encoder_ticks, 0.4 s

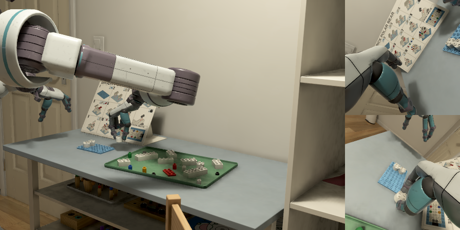R joints 93 57 -79 102 99 -53 -43, 678 -192 73, 0 -1 -100, 20 98 -1, 12, tips 21 35 153, 23 81 154, 9 55 79. L joints 77 52 -67 129 13 -74 40, 679 148 141, 40 27 -88, -84 48 -24, 119, tips 22 14 152, 30 -130 154, 6 -130 154. Torso joints 431. Camera -1048 -1081 567, 92 34 -20, 35 -94 3
3102,2691,1146,3204,3172,1440,1556,12,21,35,153,23,81,154,9,55,79,2920,2639,1288,3519,2192,1209,2500,119,22,14,152,30,-130,154,6,-130,154,431

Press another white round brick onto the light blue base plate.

3093,2632,1129,3217,3097,1475,1646,0,24,63,143,27,54,145,9,55,79,2921,2639,1288,3520,2193,1209,2500,119,22,14,152,30,-130,154,6,-130,154,430
